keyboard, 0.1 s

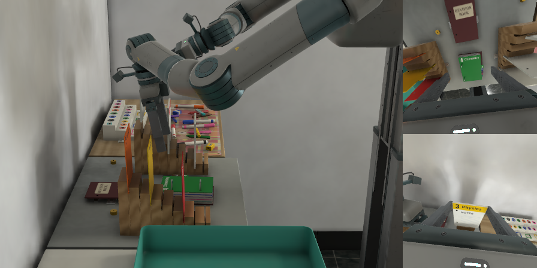R -167 445 1756, -88 48 0, 0 0 100, 104. L -101 584 1562, 21 98 -2, 3 1 100, 128. Base. Camera 760, 0 34 94, 100 -1 0

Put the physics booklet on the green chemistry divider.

R> s11 x8 L> d1 r18 s13 q1 j4
